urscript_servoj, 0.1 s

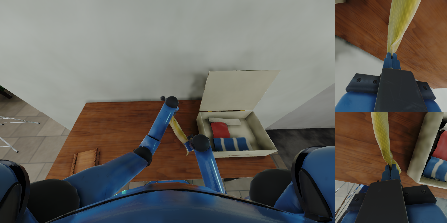R joints -18 -19 141 -6 -102 -10, 355 -153 191, 34 0 -94, 40 -90 15, 6. L joints -31 27 85 -10 -95 -127, 592 -43 190, 34 0 -94, -40 91 -14, 4. Torso joints 756. Base. Camera 104 -3 873, 60 -2 -80, -4 -100 0
servoj([-0.3069, -0.3298, 2.4553, -0.1086, -1.7880, -0.1801]) # right
rq_move(238) # right
servoj([-0.5356, 0.4761, 1.4818, -0.1768, -1.6564, -2.2126]) # left
rq_move(243) # left
set_torso([0.756])
set_base([0.000, 0.000, 0.0000])

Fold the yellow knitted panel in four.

servoj([-0.2779, -0.3362, 2.4606, -0.0987, -1.7830, -0.1177]) # right
rq_move(241) # right
servoj([-0.5642, 0.5288, 1.3967, -0.1804, -1.6252, -2.2559]) # left
rq_move(255) # left
set_base([0.000, 0.000, 0.0002])
